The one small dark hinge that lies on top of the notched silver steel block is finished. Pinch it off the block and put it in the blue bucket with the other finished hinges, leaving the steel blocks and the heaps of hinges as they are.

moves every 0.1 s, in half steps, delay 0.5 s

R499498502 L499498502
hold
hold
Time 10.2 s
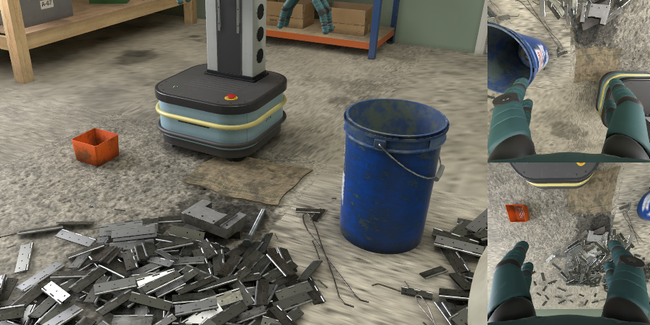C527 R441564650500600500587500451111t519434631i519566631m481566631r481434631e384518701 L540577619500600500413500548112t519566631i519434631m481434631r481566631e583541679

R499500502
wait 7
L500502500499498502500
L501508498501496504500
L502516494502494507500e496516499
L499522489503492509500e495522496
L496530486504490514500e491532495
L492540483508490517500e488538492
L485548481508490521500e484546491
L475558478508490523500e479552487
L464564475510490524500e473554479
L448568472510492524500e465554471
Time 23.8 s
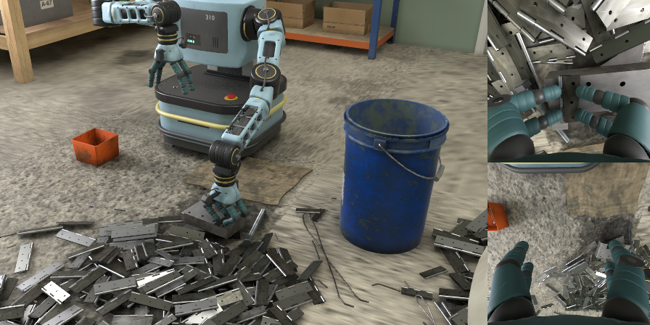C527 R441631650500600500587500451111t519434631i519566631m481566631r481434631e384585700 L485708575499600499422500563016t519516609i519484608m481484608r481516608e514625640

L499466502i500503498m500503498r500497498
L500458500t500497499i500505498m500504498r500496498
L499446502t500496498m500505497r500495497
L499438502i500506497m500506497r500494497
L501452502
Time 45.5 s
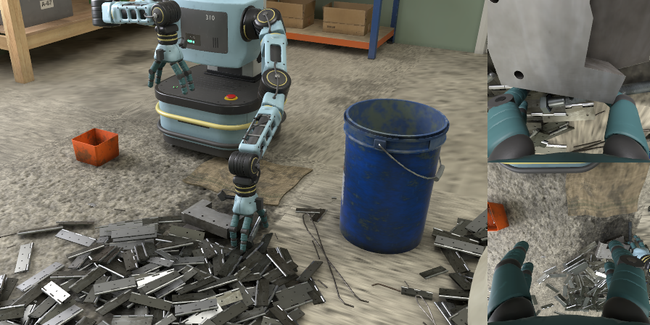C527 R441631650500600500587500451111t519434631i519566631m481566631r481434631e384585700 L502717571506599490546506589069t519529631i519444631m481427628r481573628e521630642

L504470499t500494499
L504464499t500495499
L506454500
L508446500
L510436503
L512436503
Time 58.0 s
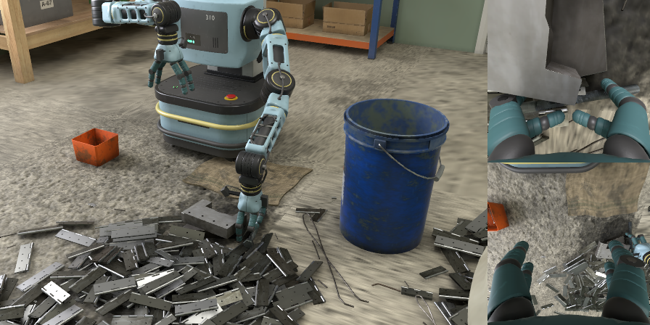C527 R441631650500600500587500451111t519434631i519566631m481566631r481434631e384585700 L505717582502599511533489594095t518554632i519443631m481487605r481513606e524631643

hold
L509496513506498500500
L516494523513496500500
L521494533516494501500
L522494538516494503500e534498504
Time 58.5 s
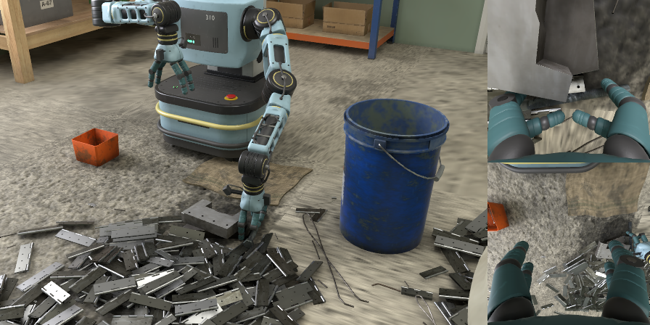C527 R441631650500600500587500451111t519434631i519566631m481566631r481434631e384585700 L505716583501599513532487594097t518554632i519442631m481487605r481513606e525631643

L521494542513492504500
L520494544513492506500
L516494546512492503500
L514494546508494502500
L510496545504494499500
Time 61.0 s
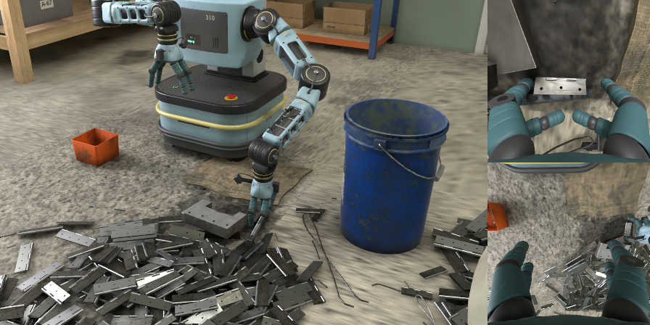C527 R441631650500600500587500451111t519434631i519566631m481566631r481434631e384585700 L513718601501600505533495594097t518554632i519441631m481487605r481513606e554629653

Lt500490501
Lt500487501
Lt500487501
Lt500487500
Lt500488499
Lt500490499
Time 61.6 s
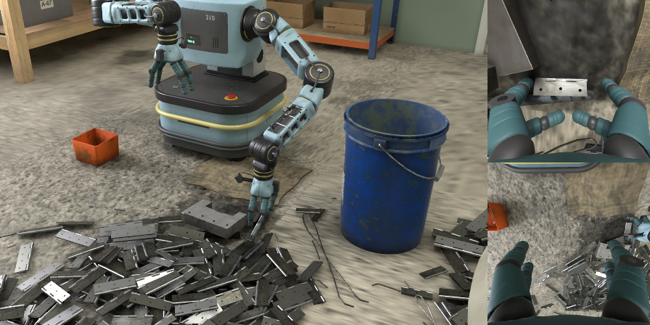C527 R441631650500600500587500451111t519434631i519566631m481566631r481434631e384585700 L513718601500600500535500594095t518552632i519441631m481487605r481513606e556628654

Lt500494499
Lt500492498
Lt501492498
Lt501492498
Li500502500
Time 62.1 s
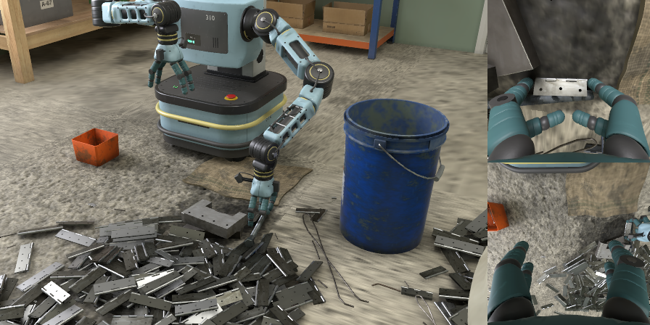C527 R441631650500600500587500451111t519434631i519566631m481566631r481434631e384585700 L513718601500600500535500594075t518532632i519441631m481487605r481513606e556628654

Lt500497499
Lt499500501
Lt499504502i500504501
L501494498507498496500t498506502i500505501
L499488498519498491500t498507501i500506502
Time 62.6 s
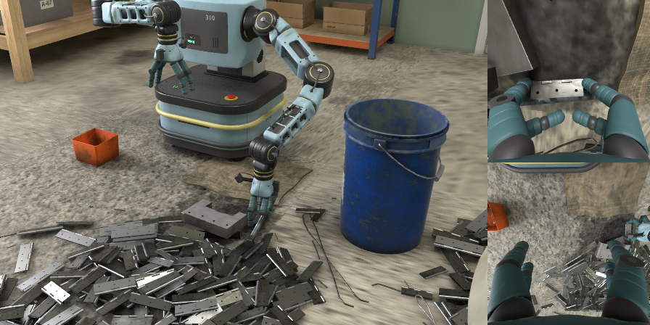C527 R441631650500600500587500451111t519434631i519566631m481566631r481434631e384585700 L513718601500600500535500594070t519525630i519439631m481487605r481513606e556628654

L498484493528496490500t500503500i500507502
L497482489532492491500t501499499i500505502
L500486485527490493500t501497499i500503501
L501490488520490496500t501497499i500499500
L505494497513494498500i500496499
L507496511509498497500
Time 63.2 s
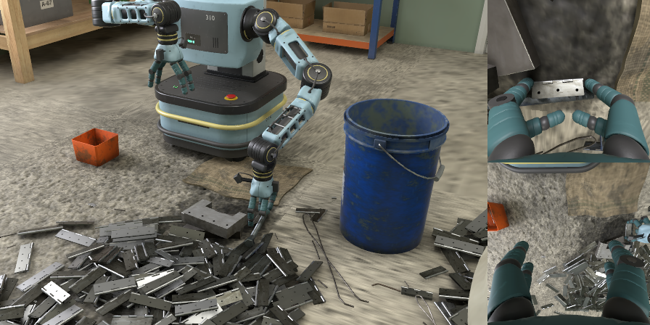C527 R441631650500600500587500451111t519434631i519566631m481566631r481434631e384585700 L513717601503600509534491594073t517532632i519443632m481487605r481513606e552629652

L510496522
L509496532503500497500
L512498537
L511498539i500501500
L511498539
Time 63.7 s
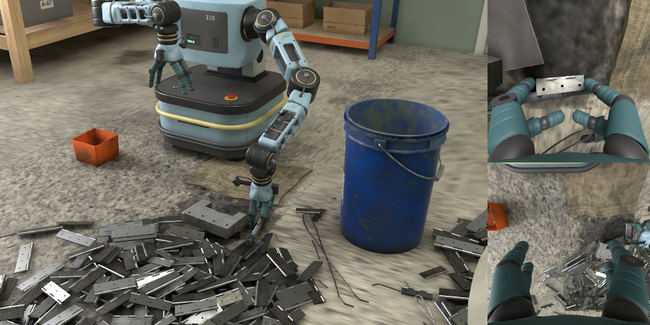C527 R441631650500600500587500451111t519434631i519566631m481566631r481434631e384585700 L513715600505597524528476593070t519529631i519442632m481487605r481513606e544631648

L511498539
L509498532i500502500
Li500503500
Li500504501
Li500505501
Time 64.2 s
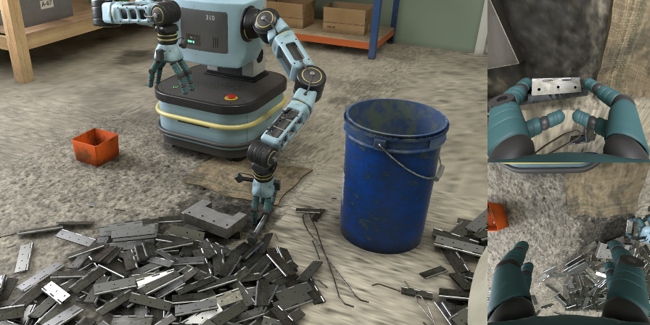C527 R441631650500600500587500451111t519434631i519566631m481566631r481434631e384585700 L515715607506597525528474592073t519529631i519439631m481487605r481513606e551630651

Li500505502
Li500505502
hold
Li500502501
Li500499500
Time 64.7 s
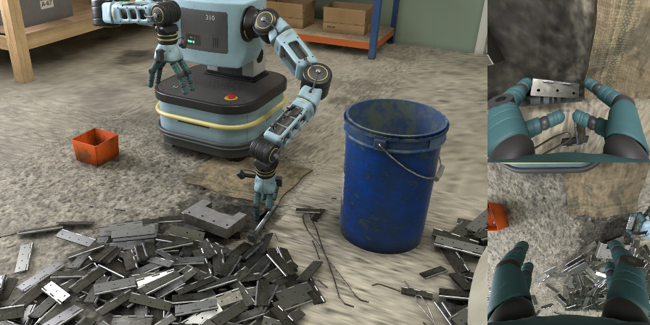C527 R441631650500600500587500451111t519434631i519566631m481566631r481434631e384585700 L517715611506597525528474592071t519529631i519441631m481487605r481513606e554629653

Li500498499
L497498503i500497498
L494498507
L490496512i500499499
L489498516
L489498516i500501501
L489498517
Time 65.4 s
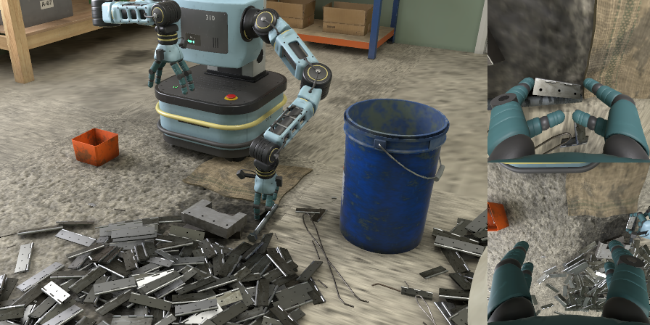C527 R441631650500600500587500451111t519434631i519566631m481566631r481434631e384585700 L516715611506597525528474592071t519529631i519442631m481487605r481513606e554629652

L489498517
L490498520
L492498514
L495498509
hold
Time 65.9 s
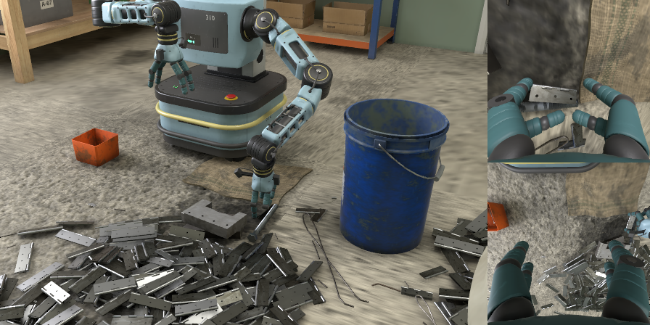C527 R441631650500600500587500451111t519434631i519566631m481566631r481434631e384585700 L514715614506597525528474592071t519529631i519441631m481487605r481513606e555629653

hold
hold
L503492484
L508486467
L521480458
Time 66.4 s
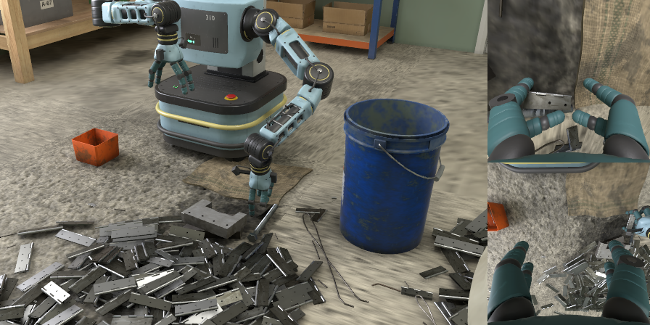C527 R441631650500600500587500451111t519434631i519566631m481566631r481434631e384585700 L513715616506597525528474592071t519529631i519441631m481487605r481513606e556629654

L533480460
L536484471
L534490483
L524496495
L514498502
L506500508
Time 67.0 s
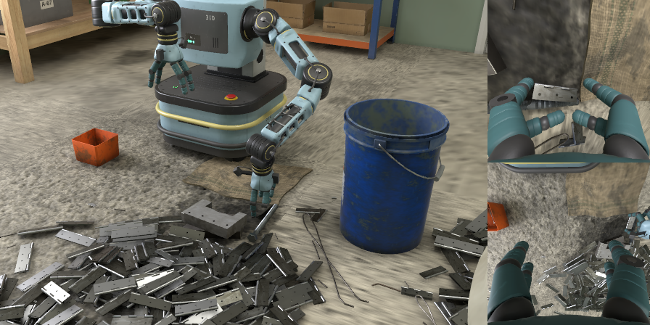C527 R441631650500600500587500451111t519434631i519566631m481566631r481434631e384585700 L516712610506597525528474592071t519529631i519441631m481487605r481513606e554628652

L501502511
L497502516e508492502
L498504520
L497506524i500501500
L496506528
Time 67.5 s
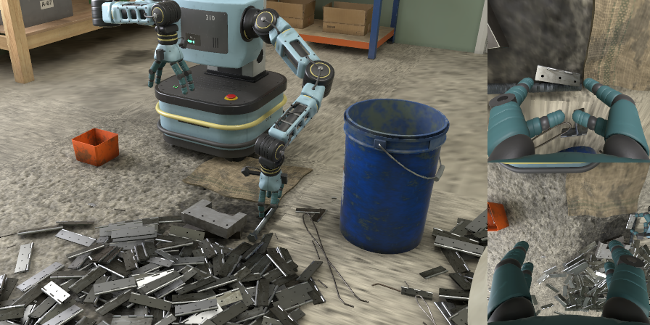C527 R441631650500600500587500451111t519434631i519566631m481566631r481434631e384585700 L520711609506597525528474592071t519529631i519441631m481487605r481513606e556627653

L493506529
L492504529
L488502526
L487500523
hold
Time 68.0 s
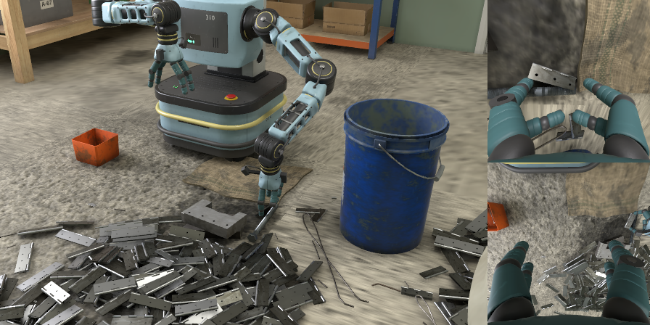C527 R441631650500600500587500451111t519434631i519566631m481566631r481434631e384585700 L520713613507597525528474592071t519529631i519441631m481487605r481513606e558626654

L495498509
hold
hold
hold
L504498495t491484504i500529492r500500499
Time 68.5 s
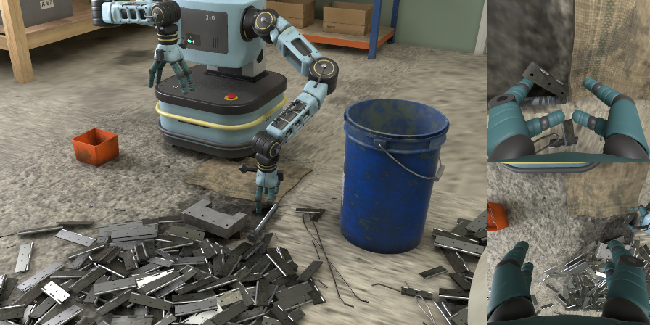C527 R441631650500600500587500451111t519434631i519566631m481566631r481434631e384585700 L518713618506597525528474592071t519529631i519441631m481487605r481513606e560625655

L507494490t485474502i500546474
L508484488500498500500t486477501
L505474489498494499500t491485498
L497468491494484500500t495493498
L490468491490472499500t497496499
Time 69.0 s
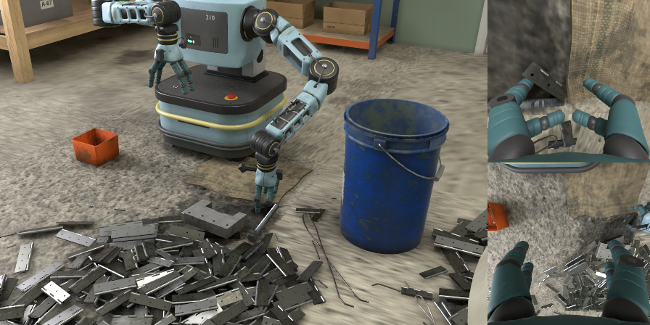C527 R441631650500600500587500451111t519434631i519566631m481566631r481434631e384585700 L518713618506597525528474592063t517526632i519447631m481487605r481513606e560625655

L484474491488462499500
L484482491486456498500
L481492492486454498500
L481500492486454498500
L482506490484454497500
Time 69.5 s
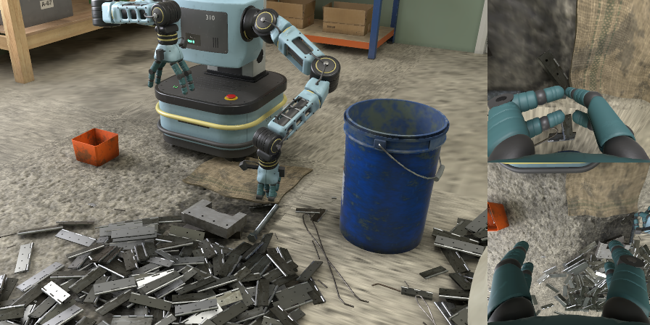C527 R441631650500600500587500451111t519434631i519566631m481566631r481434631e384585700 L518709616505597523521477595000t502501633i519487606m481487605r481513605e562623655

L482508490484456497500
L482508490484456497500
L483508493486456498500
L483508493486460498500
L485508494488464499500
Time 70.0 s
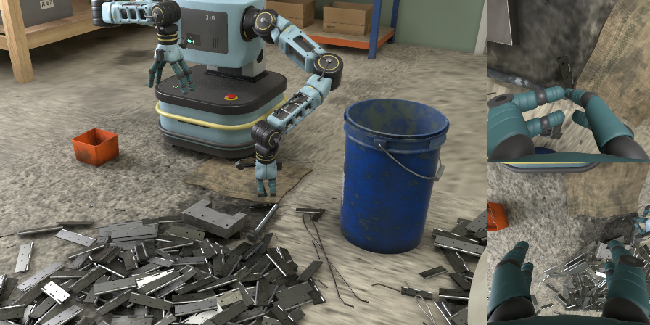C527 R441631650500600500587500451111t519434631i519566631m481566631r481434631e384585700 L514708614500599514488486598000t501500633i519488605m481487605r481513605e563622656

L487506494490472499500
L491504495492478500500
hold
hold
hold
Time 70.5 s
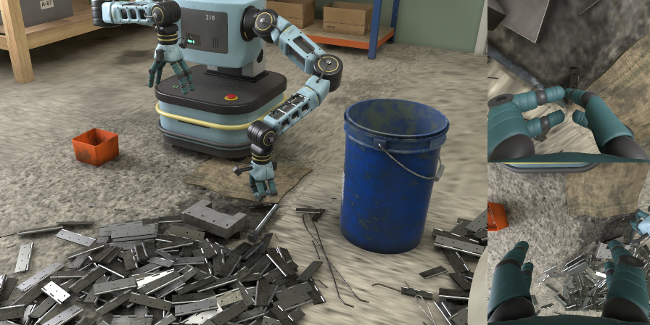C527 R441631650500600500587500451111t519434631i519566631m481566631r481434631e384585700 L511710612500600504459497591000t501500633i519488605m481487605r481513605e563623656

hold
Li500500501m500500501r500500501
Lt503510503i500494509m500495509r500505509
Lt506528506i500479522m500479522r500521522
Lt513551503i500459525m500459525r500541525
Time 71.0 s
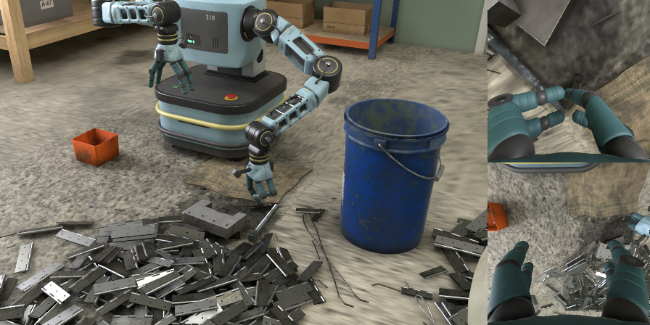C527 R441631650500600500587500451111t519434631i519566631m481566631r481434631e384585700 L509710611500600500450500587000t501500633i519487605m481487605r481513605e563624657

Lt513553497i500453517m500453517r500547517
Lt510534495i500466506
Lt505520493i500481499m500481499r500519499
Lt503509496
Lr500503499
Lt501496499i500506500m500505500r500495500
L499498502t500488500i500512500m500512500r500488500
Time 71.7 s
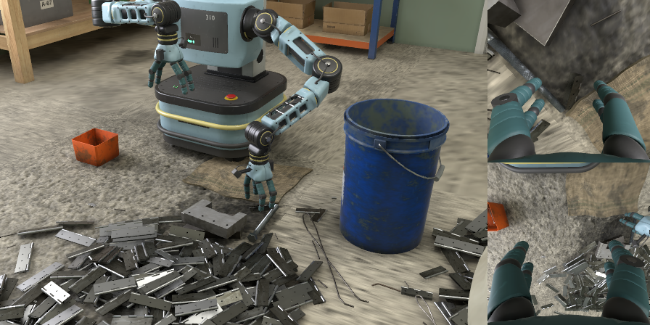C527 R441631650500600500587500451111t519434631i519566631m481566631r481434631e384585700 L509710611500600500450500587100t516557635i519441632m481441632r481559632e563624657

L499498504500502500500i500512500m500512500r500488500
L499500504500504500500t500489500i500511500m500511500r500489500
L499500502500506500500t500489500i500511500m500511500r500489500
L499500502500506500500t500489500i500511500m500511500r500489500
L499500502500506500500t500489500i500511500m500511500r500489500
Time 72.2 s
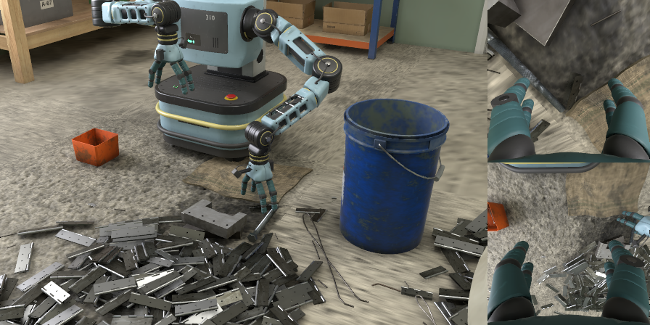C527 R441631650500600500587500451111t519434631i519566631m481566631r481434631e384585700 L509710611500600500450500587104t518560631i519440631m481439631r481560631e563624657

L499500504500506500500t500489500i500511500m500511500r500489500
L499500504500506500500t500489500i500511500m500511500r500489500
Lt500488500i500512500m500511500r500489500
L499498502498506499500t500488500i500512500m500512500r500488500
L499498502t500487500i500512500m500512500r500488500
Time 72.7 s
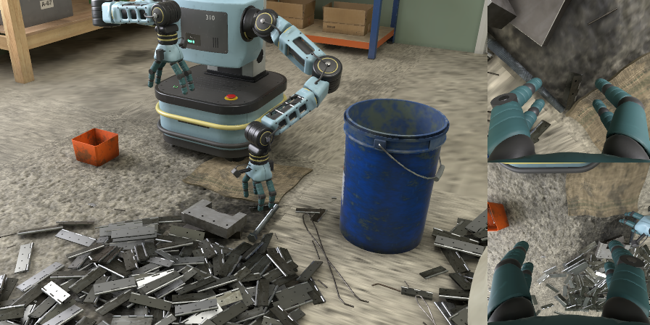C527 R441631650500600500587500451111t519434631i519566631m481566631r481434631e384585700 L509711612500600500454500589070t518543632i519457631m481456631r481544631e563624657

L499500504500506500500t500494500i500511500m500512500r500488500
L499500504500506500500t500495499i500506499m500506499r500494499
L499500504500506500500t500497499
L499498502500506500500t500494498i500506498m500506498r500494498
L499498502500506500500t501500500i500501500m500501500r500499500
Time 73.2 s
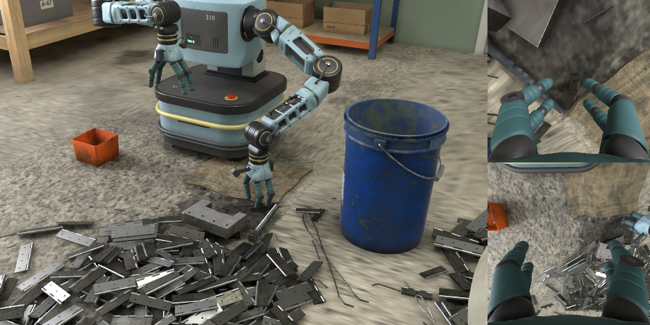C527 R441631650500600500587500451111t519434631i519566631m481566631r481434631e384585700 L509711612500600500457500590035t518524632i519473632m481472632r481528632e563624657

L499500502500506500500t500498499i500505499m500505499r500495499
L499500504t500502501i500499501m500500501r500501501
L499500504500506500500
hold
L499500502500506500500
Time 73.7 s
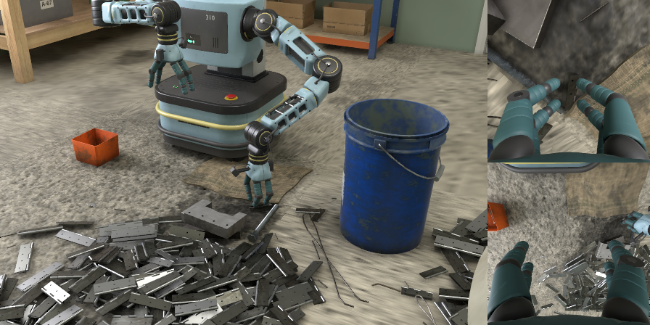C527 R441631650500600500587500451111t519434631i519566631m481566631r481434631e384585700 L509711613500600500461500592020t519517630i519481630m481481630r481519630e563624657

L499500504500506500500
L499500504500506500500
L499498504500506500500
L499498502498506499500
L499500502
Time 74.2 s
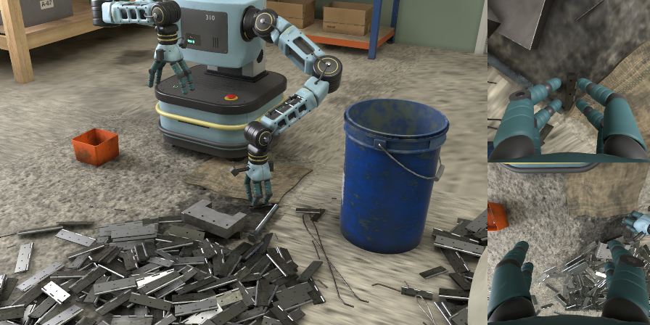C527 R441631650500600500587500451111t519434631i519566631m481566631r481434631e384585700 L509711613500600500465500594022t519519631i519481631m481481631r481519631e563624657

L501500502501506498500
L501500502
L499504502500504500500
L499508502
L499514502
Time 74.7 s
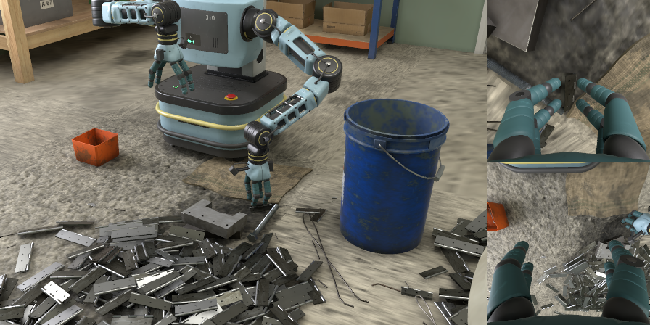C527 R441631650500600500587500451111t519434631i519566631m481566631r481434631e384585700 L509712614500600500469500595022t519519631i519481631m481481631r481519631e563624657

L500516500
L500516500
L500516500
L500514500
L500510500
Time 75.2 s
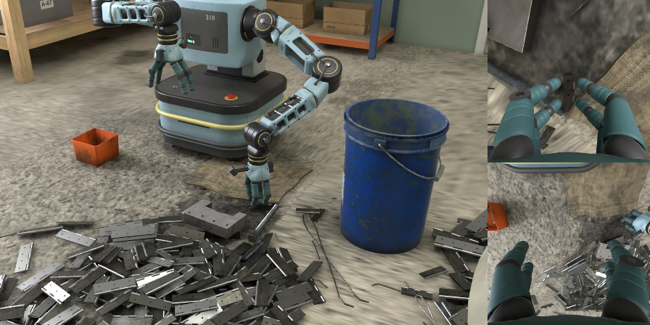C527 R441631650500600500587500451111t519434631i519566631m481566631r481434631e384585700 L509713614500600500471500596022t519519631i519481631m481481631r481519631e563625657

L500506500
hold
hold
hold
L499498502t500495500i500505500m500505500r500495500
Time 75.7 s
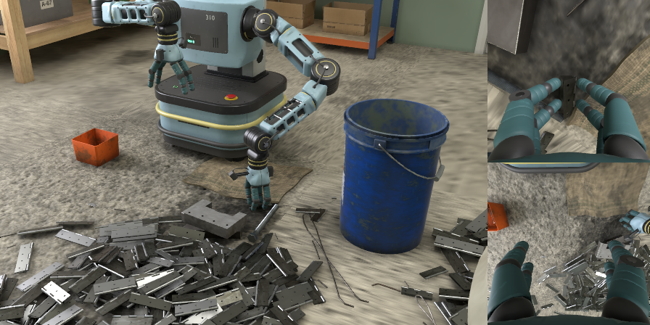C527 R441631650500600500587500451111t519434631i519566631m481566631r481434631e384585700 L509717614500600500471500596022t519519631i519481631m481481631r481519631e561627657

L498498506
L498498508t500495500i500505500m500505500r500495500
L498498508t500495500i500505500m500505500r500495500
L498498508t500495500i500505500m500506500r500495500
L498498508t500495500i500505500m500506500r500495500
L498496508i500505500m500506500r500495500
L498496506t500501500i500505500m500503500r500495500
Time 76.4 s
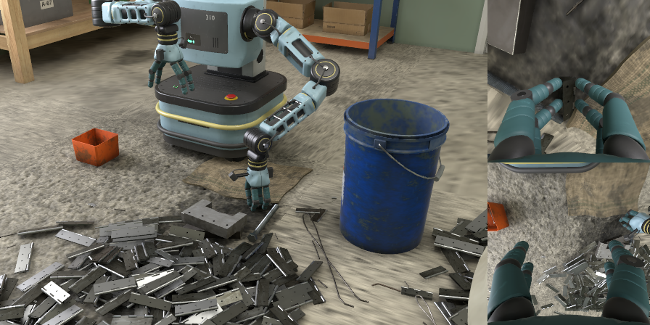C527 R441631650500600500587500451111t519434631i519566631m481566631r481434631e384585700 L508717615500600500471500596015t519515631i519484631m481485631r481516631e561627657

L499498504i500506500m500500499r500494500
Lt500494498i500507497m500508497r500493497
L499498502t500486494i500517490m500520490r500482490
Lt500479489i500526482m500530482r500473482
Lt500480488i500527481m500529480r500471480
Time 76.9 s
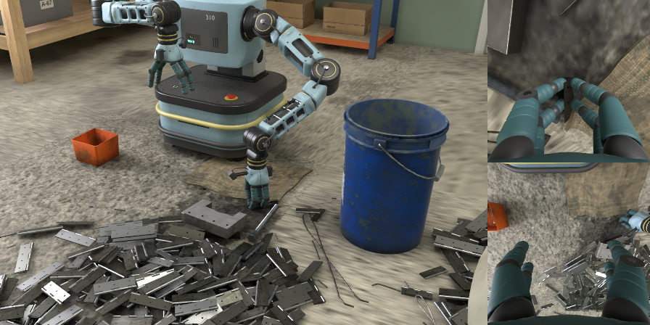C527 R441631650500600500587500451111t519434631i519566631m481566631r481434631e384585700 L508717616500600500471500596003t519510631i519490631m481491632r481510631e562626658

L500498500i500526482
Lt500481489m500528481r500472481
hold
hold
L496496499
